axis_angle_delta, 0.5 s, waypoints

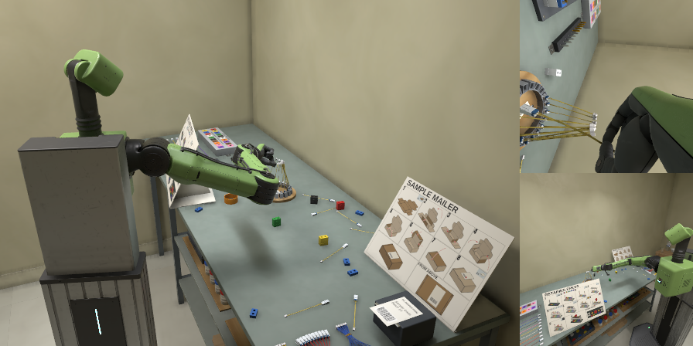R 518 -578 183, 22 -84 -49, 97 16 17, 0, tips 18 37 106, 19 50 107, 6 43 70, -10 40 63. Base. Camera -1222 -376 913, 91 -7 -41, -8 -100 -1

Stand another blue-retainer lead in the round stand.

position: -0.1 -0.1 0.0; rotation: 0.44 -0.73 0.53 0.1; thumb: 0.0 0.1 0.0; index: 0.0 -0.2 -0.1; middle: 0.0 0.0 0.0; ring: 0.0 0.0 0.0
base: 0.4 0.0 6.8
